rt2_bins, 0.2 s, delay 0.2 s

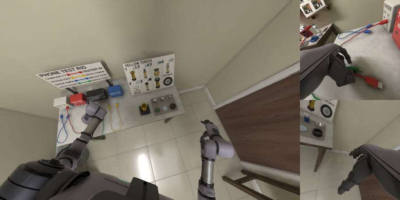R 383 -325 132, 0 0 -100, 100 0 0, 96, tips 15 -12 123, 26 105 124, 5 106 125, -16 106 122, -40 102 103. L 227 553 18, 11 15 -98, 86 -51 2, 7, tips 15 -31 109, 22 -62 110, 5 -43 74, -11 -40 66, -27 -38 59. Base. Head 17 69. Camera 214 17 876, 35 11 -93, 30 -96 0

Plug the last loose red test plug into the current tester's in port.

0 128 128 128 128 128 128 0 128 128 128 128 128 128 128 128 128 128 128 128 128 128 128 128 128 143 128 128 127 238 128 128 128 128 128 128 128 128 128 128 128 128 128 128 128 128 128 128 128 128
